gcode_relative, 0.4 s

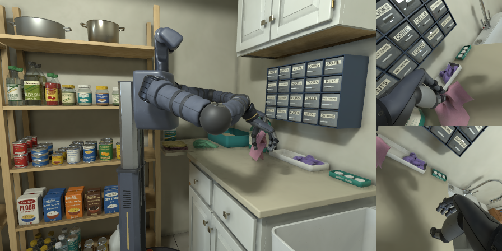R 527 -129 1067, 0 0 -100, 100 7 0, 43, tips 15 18 124, 21 76 125, 4 76 125, -13 76 122, -28 78 109. L 591 160 1100, 22 -1 -97, -97 5 -22, 0, tips 15 -36 125, 21 -49 125, 4 -51 126, -13 -47 121, -28 -49 109. Base. Camera 288 -1078 1286, -9 99 -13, 100 10 1

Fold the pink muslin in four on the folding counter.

T1 G91 G1 X0.0 Y0.0 Z0.0 A0.0 B0.0 C0.0 S43.1
T2 G91 G1 X-26.2 Y-12.4 Z13.1 A0.4 B2.4 C-12.2 S0.0
